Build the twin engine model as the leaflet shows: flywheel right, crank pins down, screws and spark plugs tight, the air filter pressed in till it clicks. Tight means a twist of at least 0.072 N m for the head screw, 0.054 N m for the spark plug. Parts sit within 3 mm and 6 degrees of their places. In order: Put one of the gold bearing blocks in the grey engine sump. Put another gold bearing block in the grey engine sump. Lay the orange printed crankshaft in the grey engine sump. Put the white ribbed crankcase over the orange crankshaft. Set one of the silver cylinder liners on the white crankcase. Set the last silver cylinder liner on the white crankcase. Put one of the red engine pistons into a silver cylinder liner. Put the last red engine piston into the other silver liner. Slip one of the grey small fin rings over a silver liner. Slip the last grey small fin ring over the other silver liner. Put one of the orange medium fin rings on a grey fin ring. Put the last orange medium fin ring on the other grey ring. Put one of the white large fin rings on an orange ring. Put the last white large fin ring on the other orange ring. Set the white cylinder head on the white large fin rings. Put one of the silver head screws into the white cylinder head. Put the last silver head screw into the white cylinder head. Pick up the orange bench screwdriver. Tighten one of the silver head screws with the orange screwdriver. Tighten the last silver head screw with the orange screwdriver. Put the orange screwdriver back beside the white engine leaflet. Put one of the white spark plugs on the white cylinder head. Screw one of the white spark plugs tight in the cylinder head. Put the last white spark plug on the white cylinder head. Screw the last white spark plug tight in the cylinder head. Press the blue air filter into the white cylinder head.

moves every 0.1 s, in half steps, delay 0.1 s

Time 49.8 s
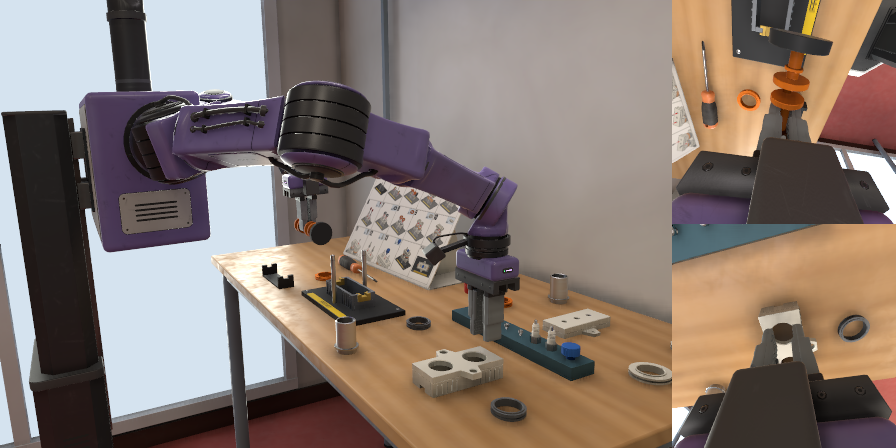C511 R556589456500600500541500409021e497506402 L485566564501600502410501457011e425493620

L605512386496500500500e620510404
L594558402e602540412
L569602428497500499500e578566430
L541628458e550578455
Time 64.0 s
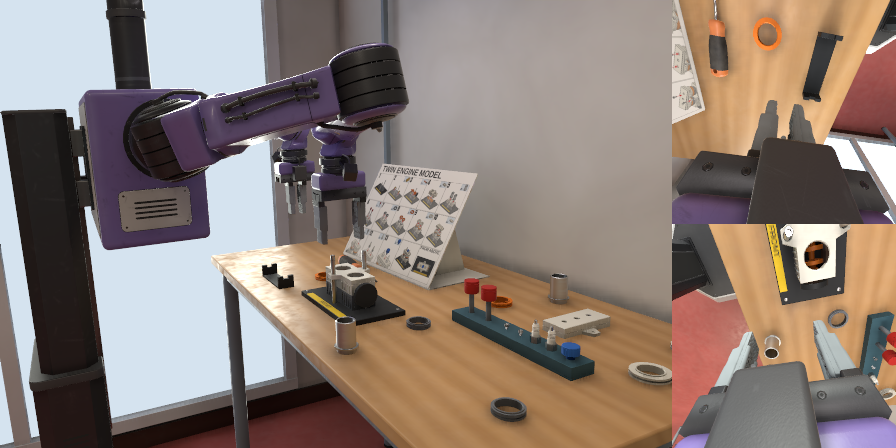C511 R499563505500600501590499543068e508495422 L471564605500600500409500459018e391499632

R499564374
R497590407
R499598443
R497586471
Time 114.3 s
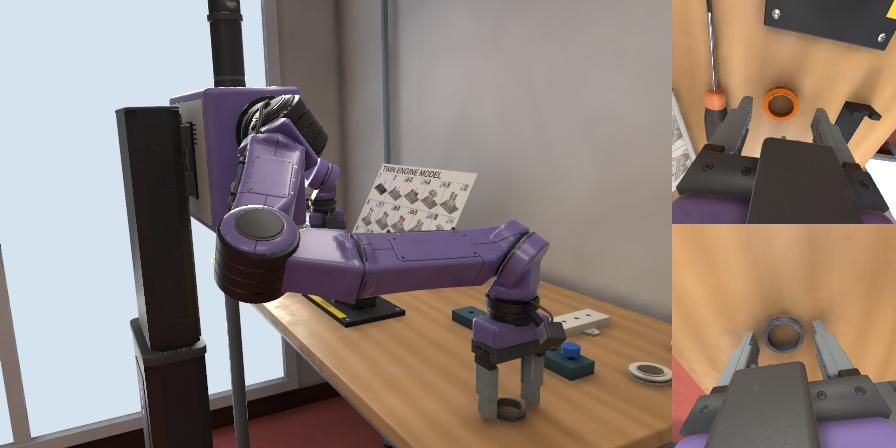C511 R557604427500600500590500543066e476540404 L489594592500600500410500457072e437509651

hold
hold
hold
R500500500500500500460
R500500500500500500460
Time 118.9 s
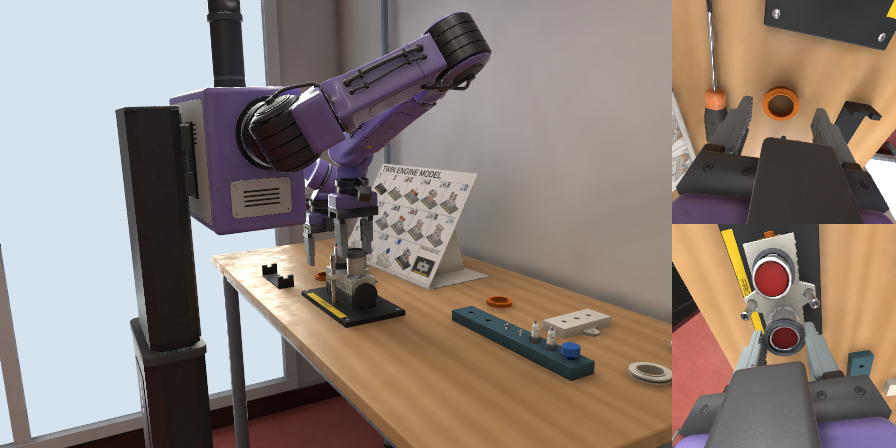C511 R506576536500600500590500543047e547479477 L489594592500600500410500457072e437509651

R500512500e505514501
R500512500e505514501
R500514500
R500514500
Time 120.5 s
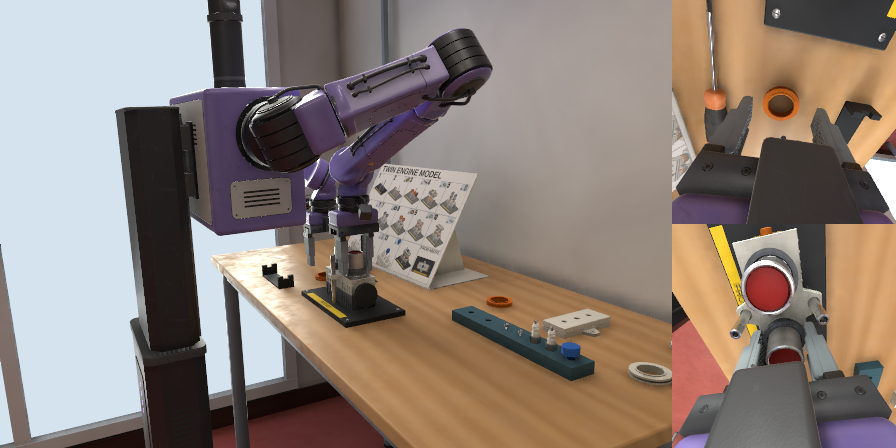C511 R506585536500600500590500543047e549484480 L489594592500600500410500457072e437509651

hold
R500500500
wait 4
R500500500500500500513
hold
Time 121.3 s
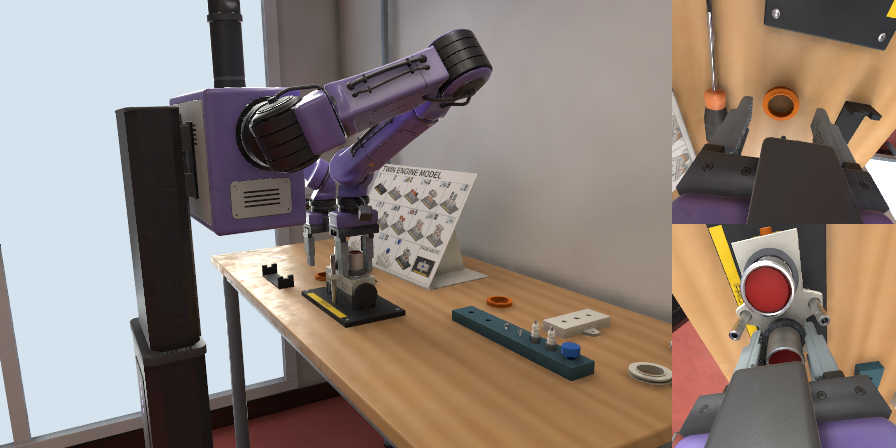C511 R506585536500600500590500543060e549484480 L489594592500600500410500457072e437509651

hold
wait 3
R500488500
R500466500
R509434499
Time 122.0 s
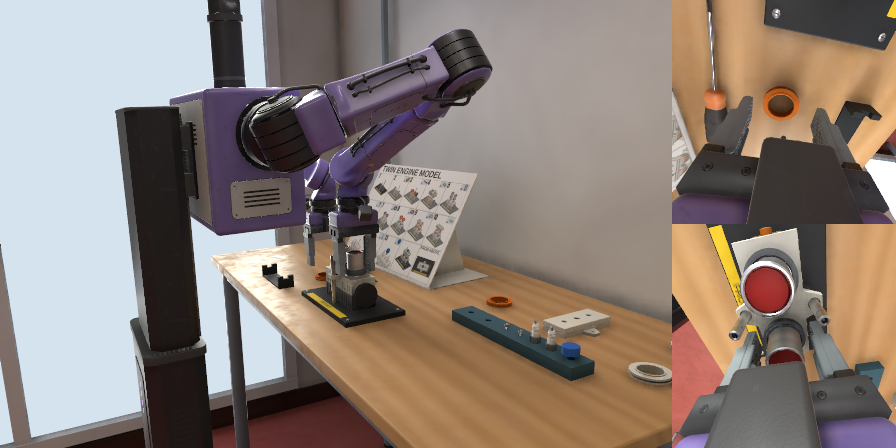C511 R506584537500600500590500543060e548483480 L489594592500600500410500457072e437509651

R526400501e486452439
R556392500e487460417
R592404503e493480412
R622436504e499504422
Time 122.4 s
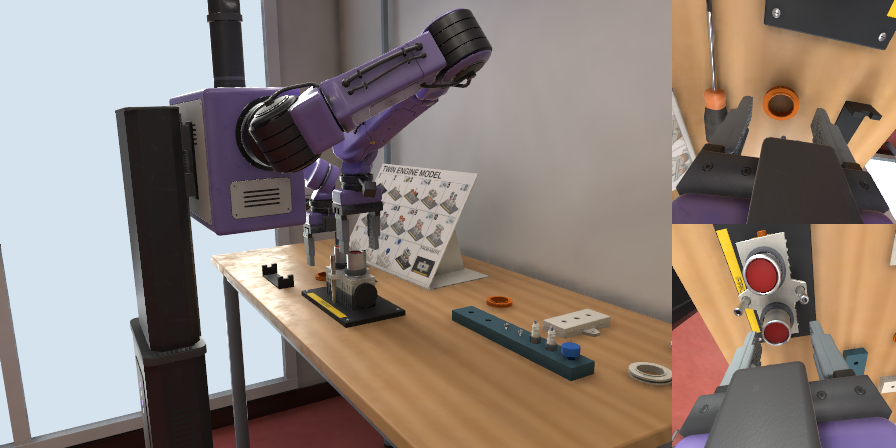C511 R512568537500600500590499543060e546476468 L488594593500600500410500457072e437509651

R644470505e506522439
R654496506e510534457
R657508504e512538472
R657510504e513536486
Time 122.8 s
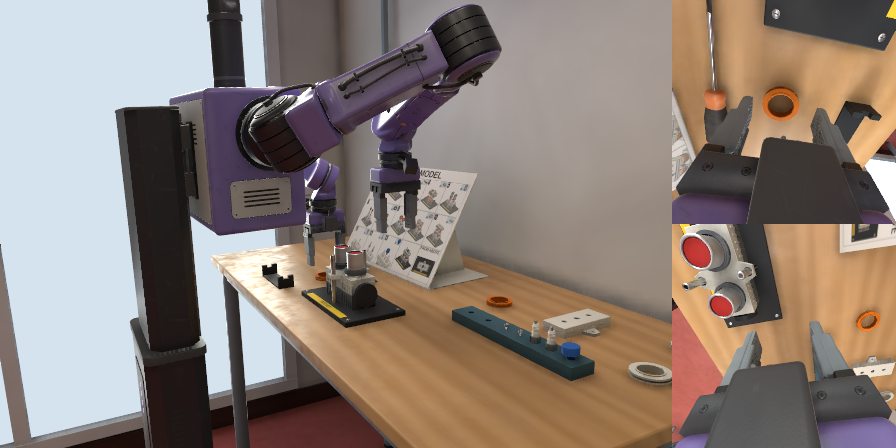C511 R539563538500600500590500543060e548481459 L489594592500600500410500457072e437509651

R657512504e513536499
R657518504e515538510
R654532504e516542521
R641556504e518550531
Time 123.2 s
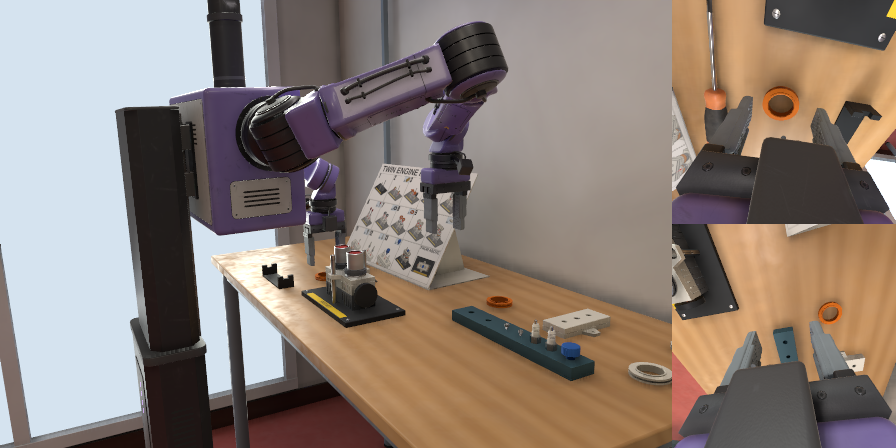C511 R565566539499600500590501543060e550487460 L489594592500600500410500457072e437509651

R619588503e519562537
R587612503e517568538
R554624501e515568538
R528612500e510560529
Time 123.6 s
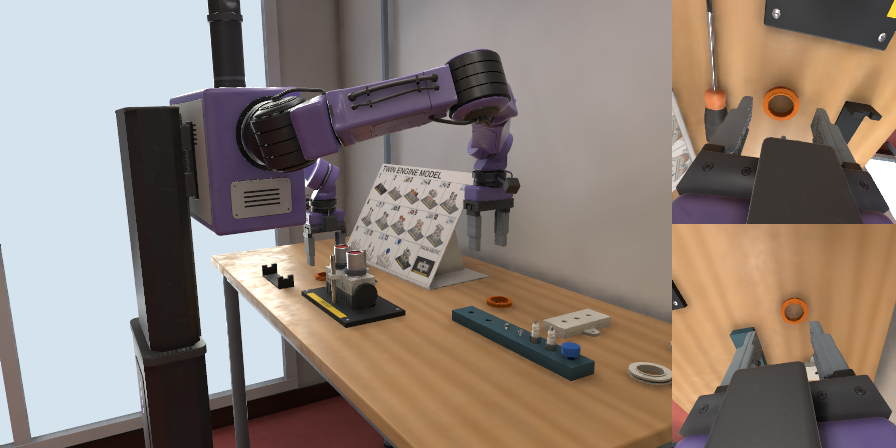C511 R581582539499600500590501543060e553498466 L489594592500600500410500457072e437509651

R511588498e505546518
R503558498
R500530500
hold
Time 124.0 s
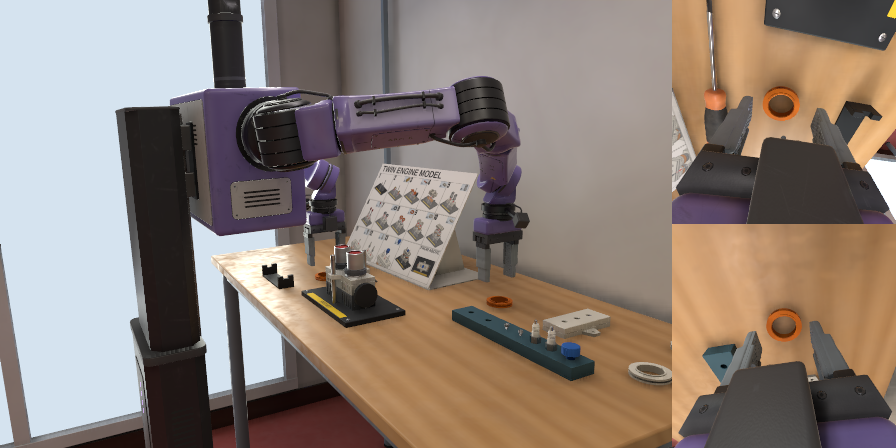C511 R583593539500600500590500543060e554504468 L489594592500600500410500457072e437509651

R498504501500500500500
hold
hold
R502512492500500500512
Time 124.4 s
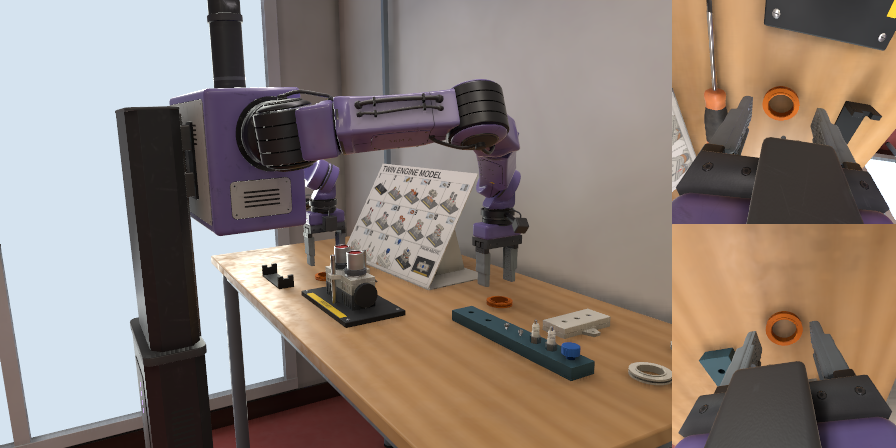C511 R583594539500600500590500543060e554504469 L489594592500600500410500457072e437509651

R504524484
R506542478
R504550484
R503548489
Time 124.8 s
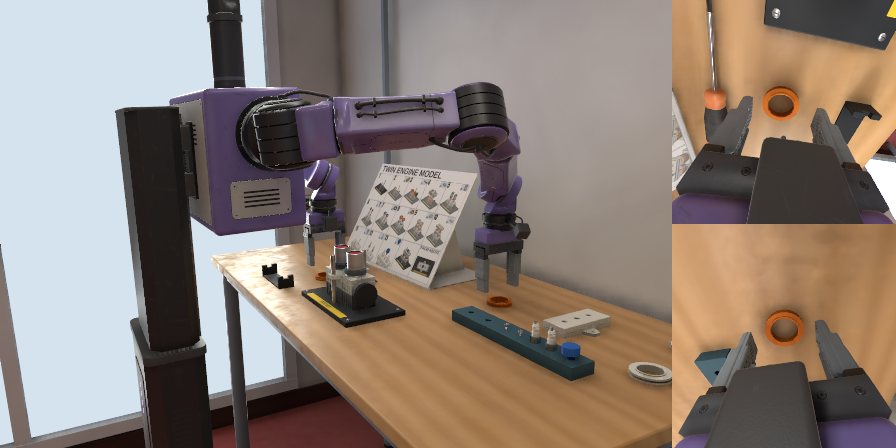C511 R583600536500600500590500543072e554506468 L489594592500600500410500457072e437509651

R500538496
R500522500
hold
R500504500
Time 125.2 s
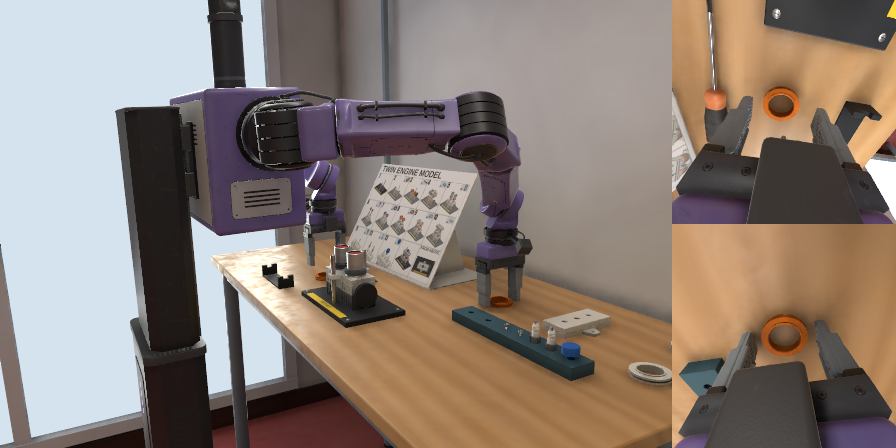C511 R583605536500600500590500543072e554509469 L489594592500600500410500457072e437509651

hold
hold
hold
R500498500500500500460
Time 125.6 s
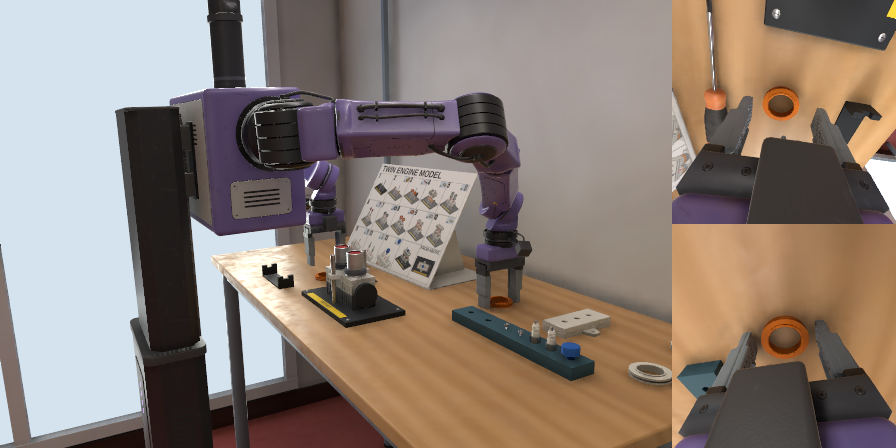C511 R583605536500600500590500543072e554509469 L489594592500600500410500457072e437509651

R500498500500500500460
R500498500500500500460
R500500500500500500490
R500488500500500500490
R500466500500500500490e499486487
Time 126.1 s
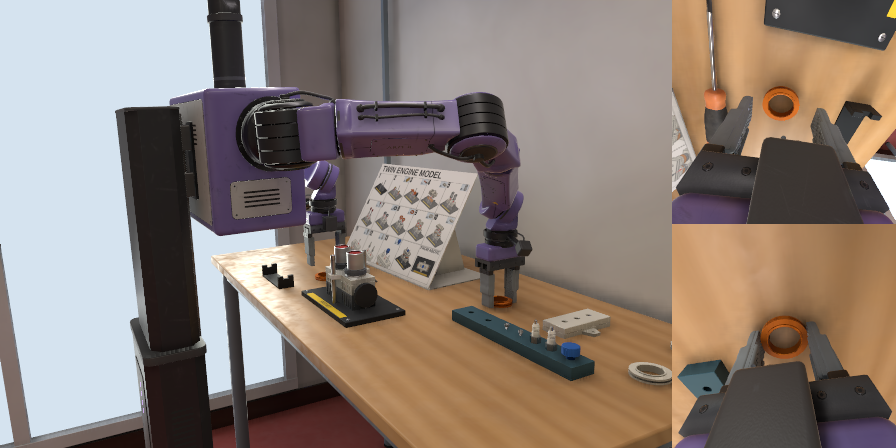C511 R583605536500600500590500543052e554509469 L489594592500600500410500457072e437509651

R490430499e498468473
R472398500
R445382501
R413388501
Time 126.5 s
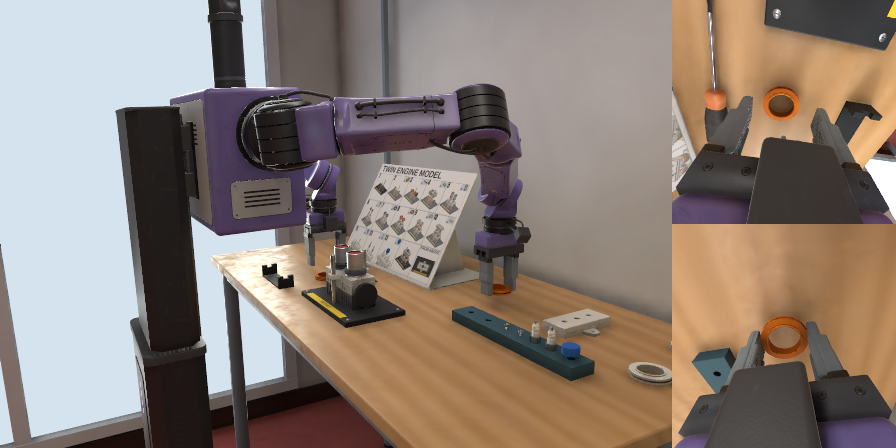C511 R580590536500600500590499543052e553501464 L489594592500600500410500457072e437509651

R384410499e486438464
R364434500e486448471
R352454500e488456486
R348464500e489458497
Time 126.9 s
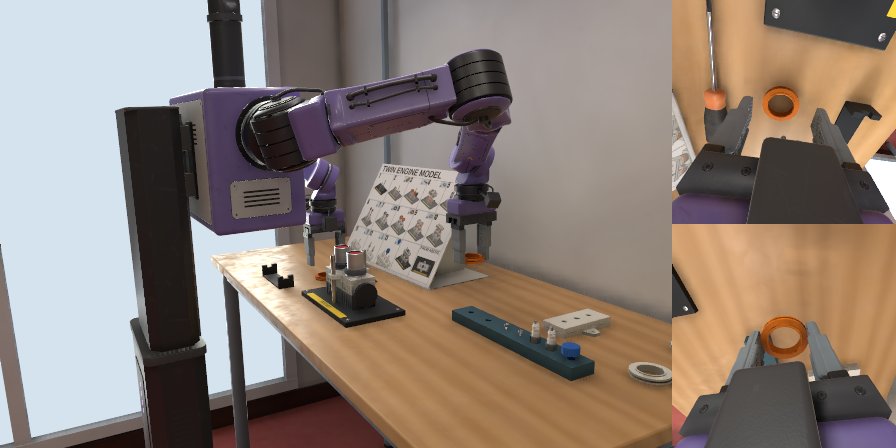C511 R559577536501600500590499543052e551491459 L489594592500600500410500457072e437509651

R345468499e490458506
R345468499e489458518
R345470499e489456529
R345470499e486454545
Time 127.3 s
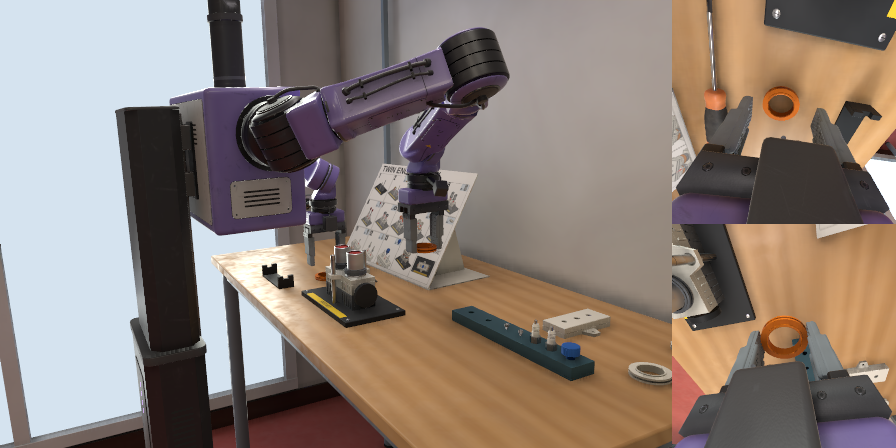C511 R533572537501600500590499543052e549484461 L489594592500600500410500457072e437509651

R352474500e485454555
R362480501e484458560
R391496498e487474558
R430518499
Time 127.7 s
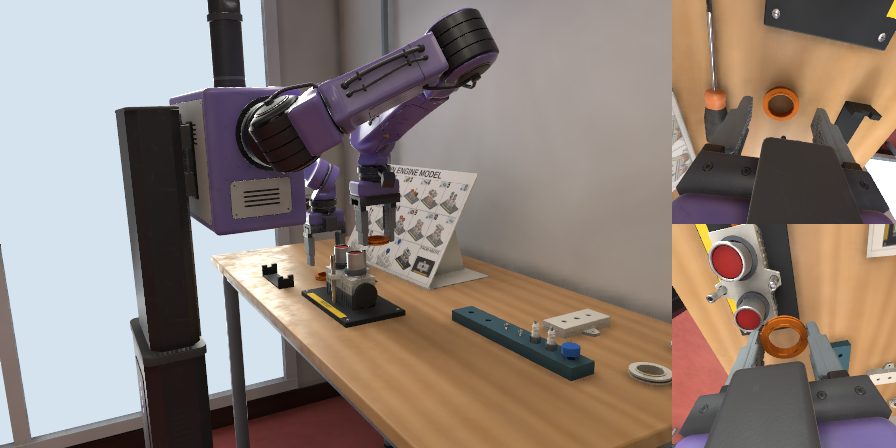C511 R513568537501600500590499543052e546476471 L489594592500600500410500457072e437509651

R467526498501500502500
hold
R497510499
hold
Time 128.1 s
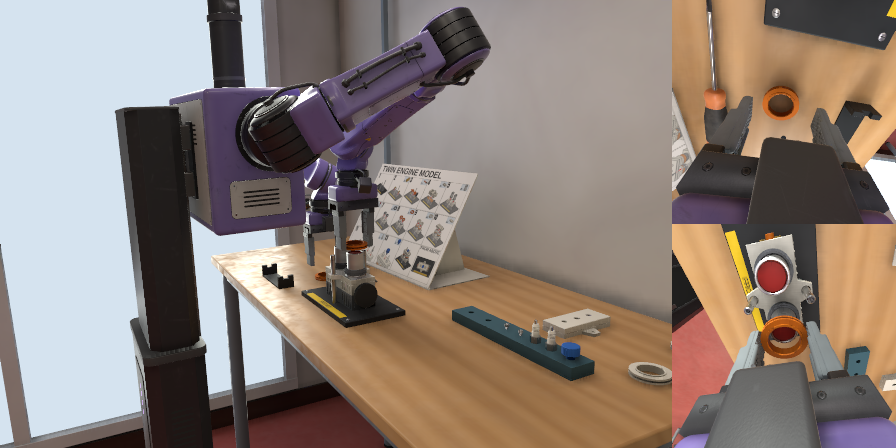C511 R506572537500600500590500543052e547477474 L489594592500600500410500457072e437509651

hold
hold
hold
R502504499
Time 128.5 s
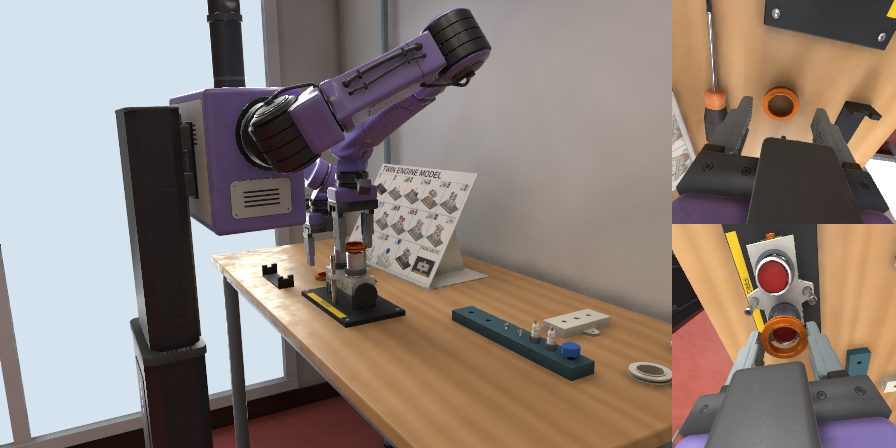C511 R506572537500600500590500543052e547477474 L489594592500600500410500457072e437509651

R502508499
R500512500
R500514500
R500514500
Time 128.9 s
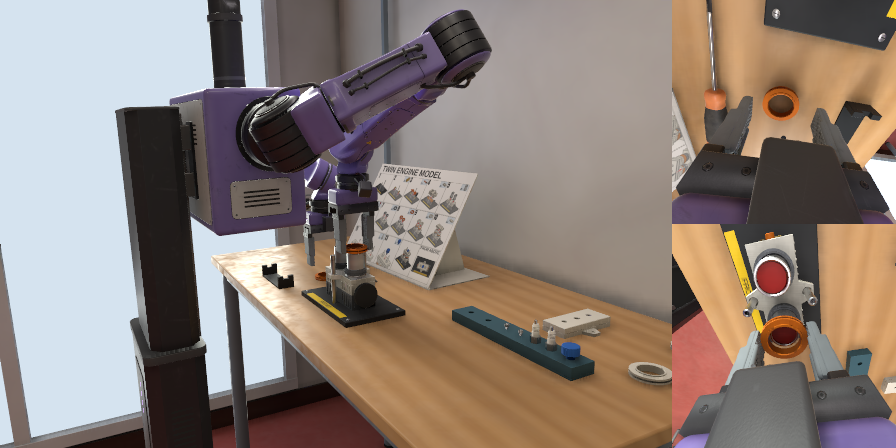C511 R506573536500600500590500543052e547478475 L489594592500600500410500457072e437509651

R500514500
R500512500
R500512500
R500514500
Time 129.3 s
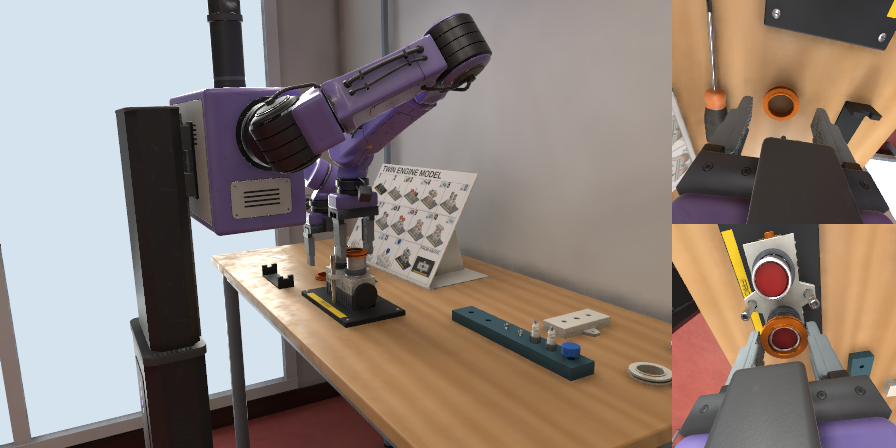C511 R506576537500600500590500543052e547479476 L489594592500600500410500457072e437509651

R500514500
R500514500
R500512500
R500512500
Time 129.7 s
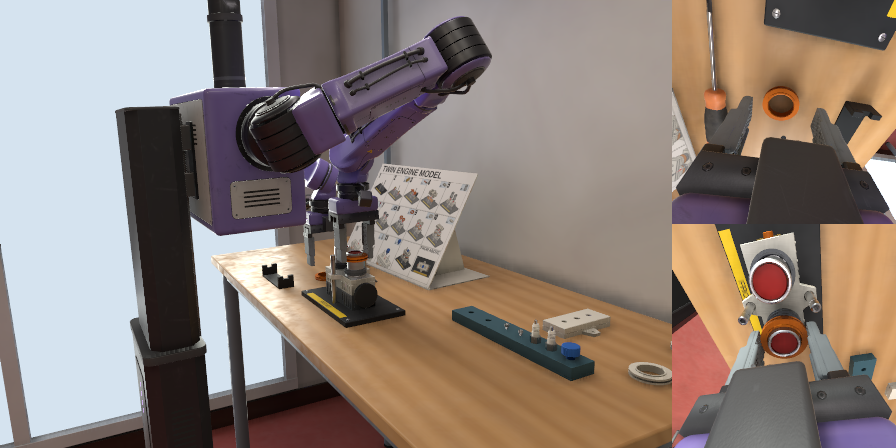C511 R506578537500600500590500543052e548480477 L489594592500600500410500457072e437509651

R499514498e505512504
R499514498e505514504
R500514500
R500512500
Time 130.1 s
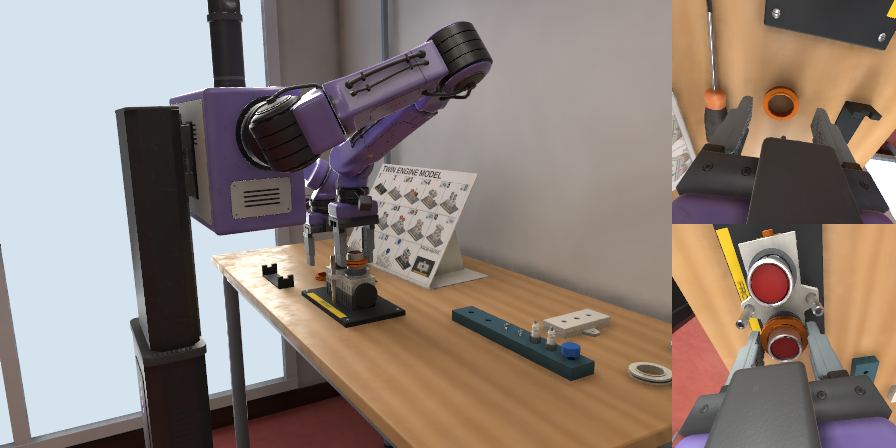C511 R506580537500600500590500543052e548482478 L489594592500600500410500457072e437509651

R500512500
hold
R500504500
hold
hold
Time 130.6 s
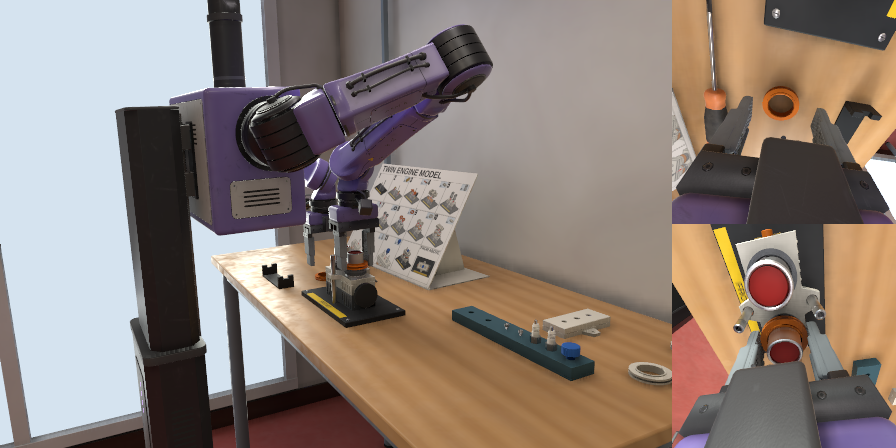C511 R506582537500600500590500543052e549483479 L489594592500600500410500457072e437509651

R500500500
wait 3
R500500500500500500514 L498512508
L496526516
L493542520
R500498500 L493550516
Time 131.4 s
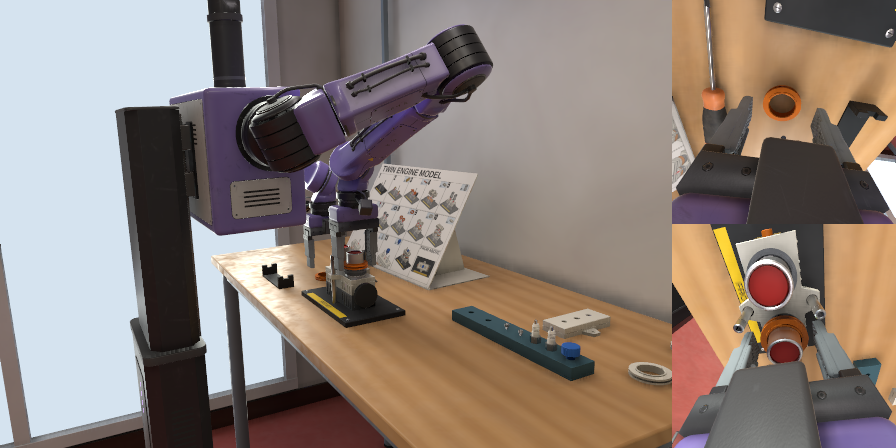C511 R506582537500600500590500543066e549483479 L488597594500600500410500457072e436510652

R500488500 L496548509
R500476500 L498538504
R500468500 L501522502
R499468498 L500510500
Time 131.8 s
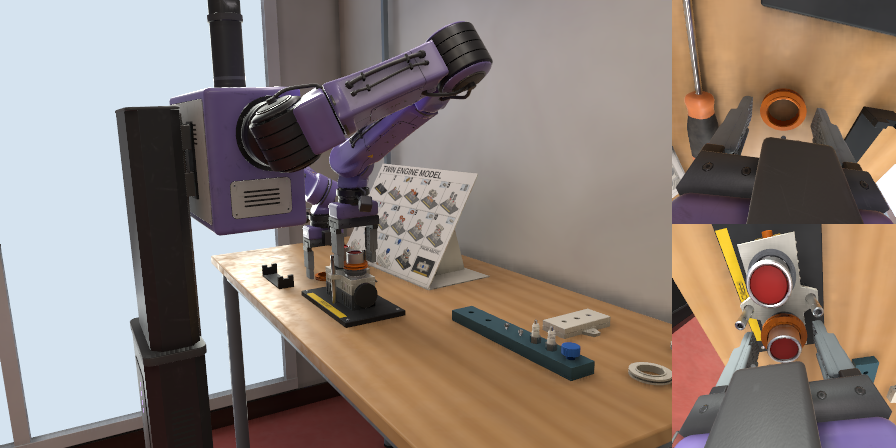C511 R506578537500600500590500543066e548481478 L488605596500600500410500457072e436513651

R500478500
hold
hold
R500500500
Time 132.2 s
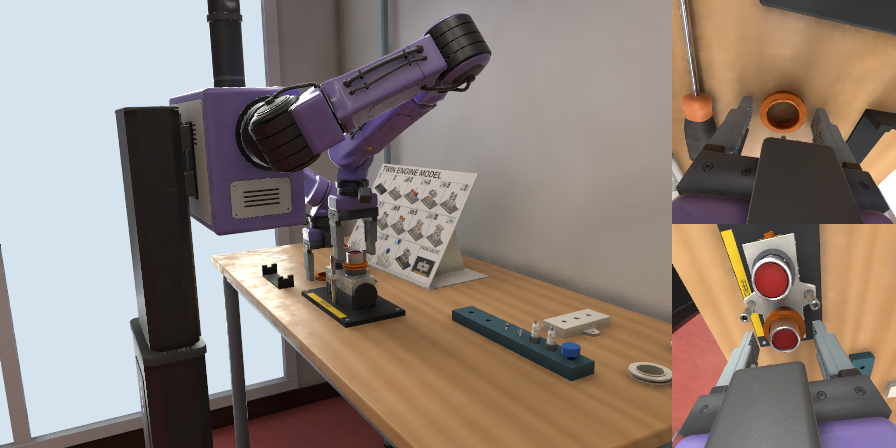C511 R506576537500600500590500543066e547479476 L488605596500600500410500457072e437513651

hold
hold
R500500500500500500512 L500500500500500500460
L500500500500500500460
L500500500500500500460
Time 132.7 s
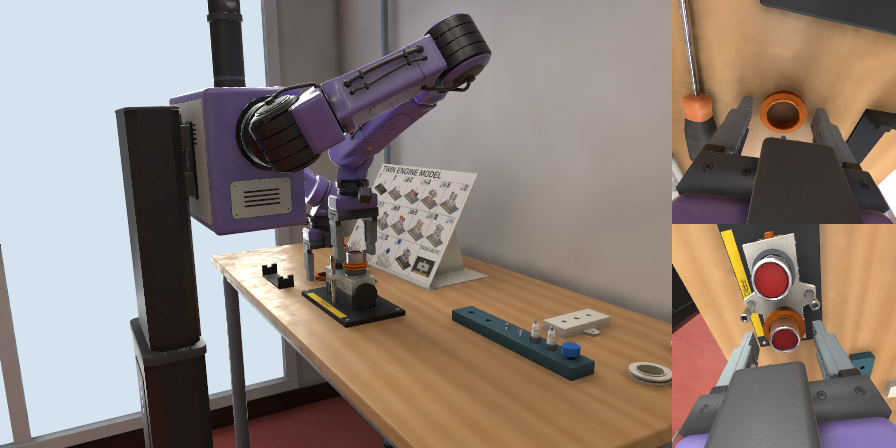C511 R506576537500600500590500543078e547479477 L488605596500600500410500457053e437513651

L500500500500500500490
R502486496 L500486500500500500490
R509462492e495486471 L500464500500500500490
R537452476e497486430 L510428497e486476504
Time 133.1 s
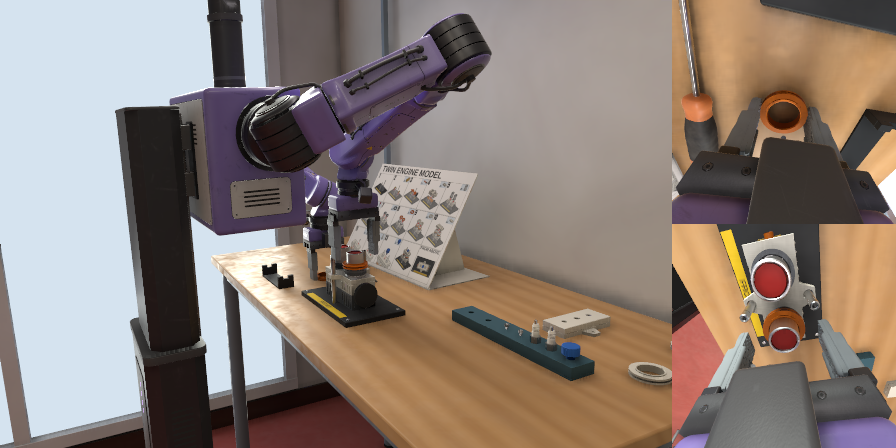C511 R507575536500600500590500543078e547478475 L488604596500600500410500457053e436512651

R577464453e501504389 L523394492e494460501
R613488428e499526358 L537372472e523448496
R631508406e489546340 L547370441e562436487
R633518394e475558337 L543386406e598434474
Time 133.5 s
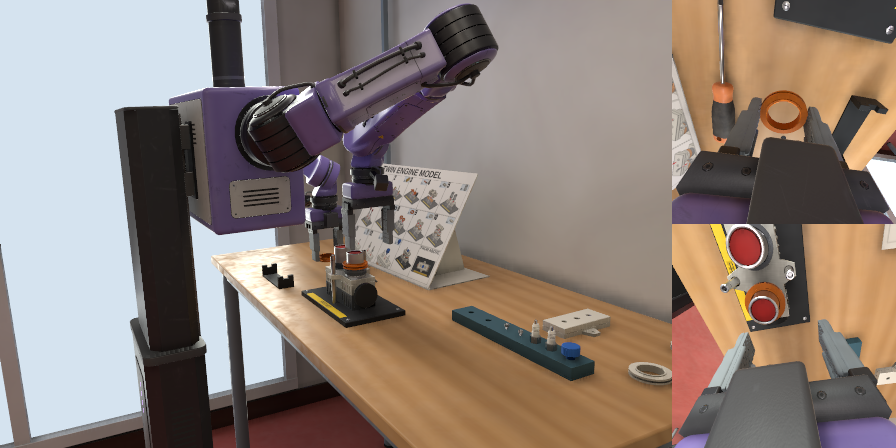C511 R522570527500600500590500543078e547481453 L492584592501600500410500457053e438504651

R629524387e460566343 L530410379e622434460
R624524387e450568360 L517434361500500500500e635440441
R625524389e446566381 L509452354e634448428
R627524392e445560405 L510466356e630458414
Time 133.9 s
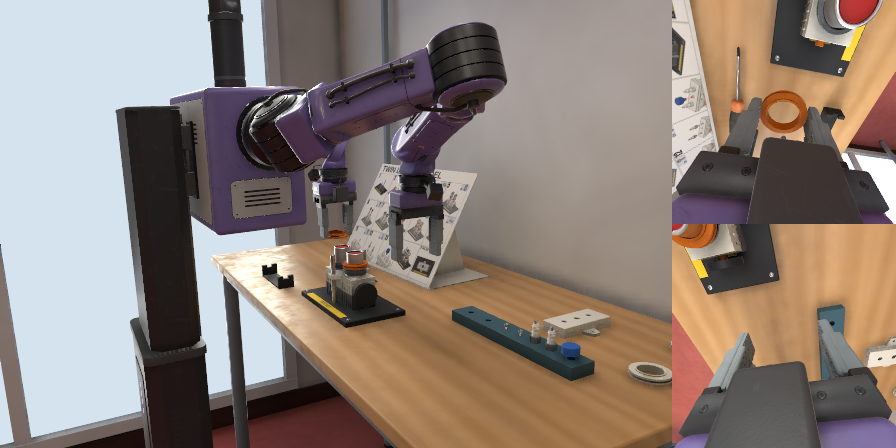C511 R541573510499600501590500543078e539492428 L497572574500600501410501457053e459494643

R633526394e451554427 L517478366e618468409
R634526396 L519496392e593486421
R634526396 L514516432e560502447
R634524396 L507526468e532518475
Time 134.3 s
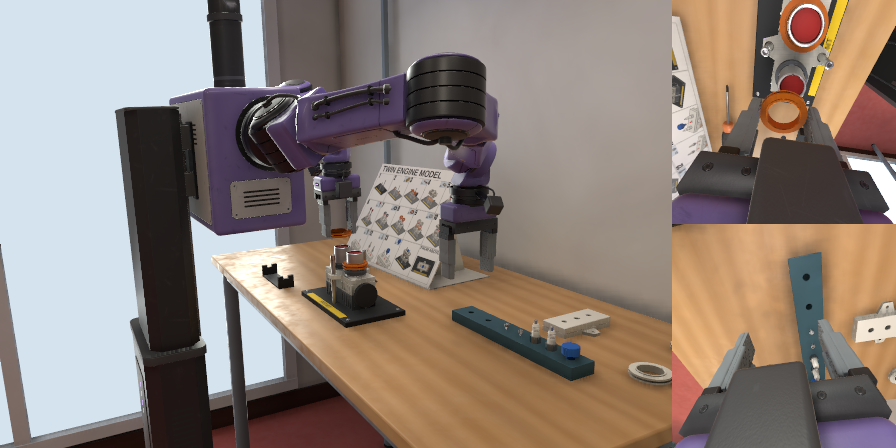C511 R566578491499600501590500543078e531500417 L499569552500600501410501457053e476490629

R633524398 Le512514493
R633522398
R634524396
R635524395
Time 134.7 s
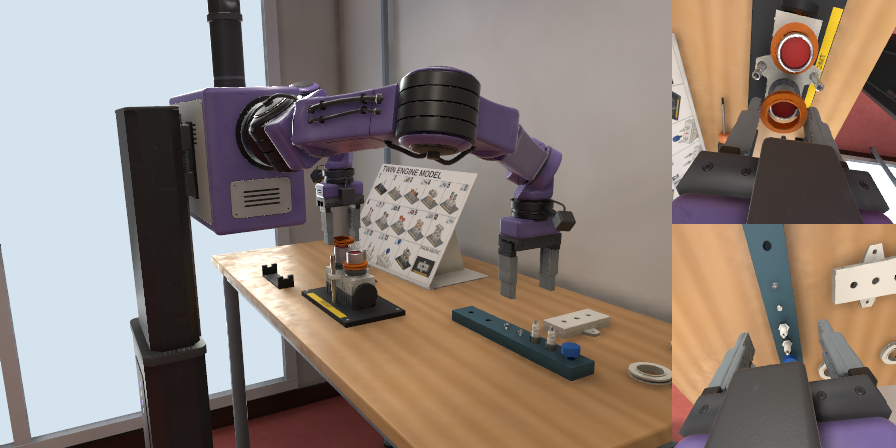C511 R585581476499600501590501543078e531502417 L499571551500600500410500457053e478492628

R635524395
R631526402
R619534411498500497500
R594542430
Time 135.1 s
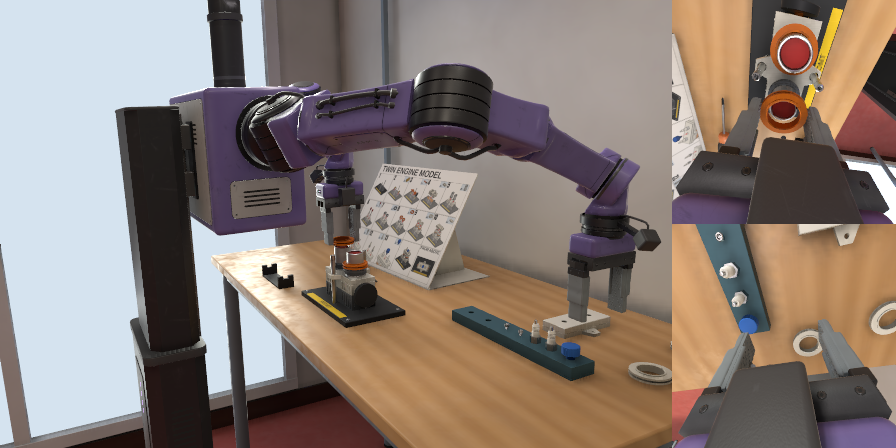C511 R607586458498600501590501543078e538501425 L500571551500600500410501457053e478492628

R560548456
R529542479e517528522
Re508516509
hold
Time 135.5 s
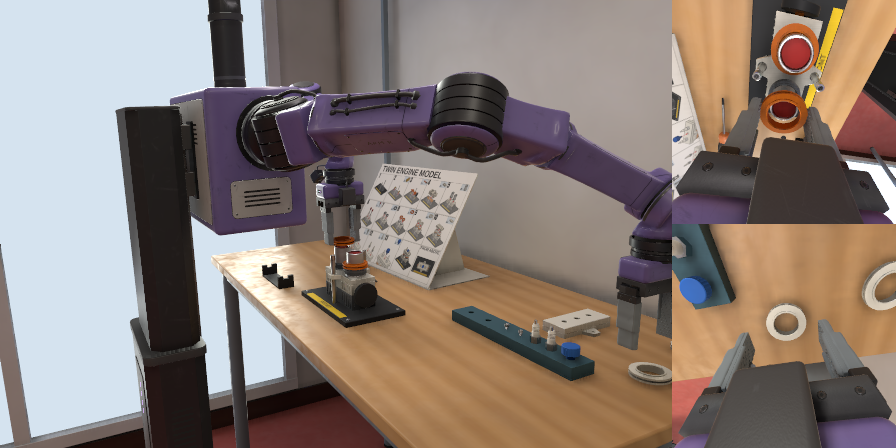C511 R617593451499600500590501543078e543505431 L500571551500600500410500457053e478492628

hold
R501502502
hold
L500502500
